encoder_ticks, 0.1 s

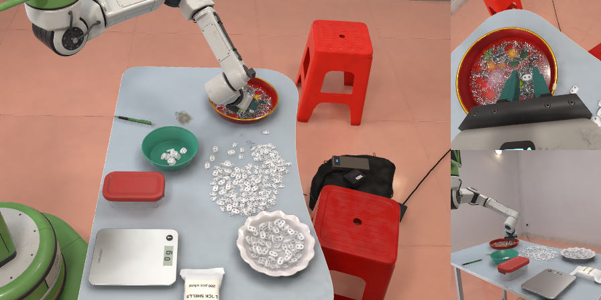R joints 1 93 120 101 -43 -79 59, 798 -283 48, 71 4 -70, 6 -100 0, 29. Torso joints 308. Camera -226 -1106 1182, 52 46 -72, 70 -72 4
2057,3110,3413,3197,1559,1154,2714,29,308

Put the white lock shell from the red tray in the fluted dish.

2055,3098,3422,3178,1574,1174,2724,29,308
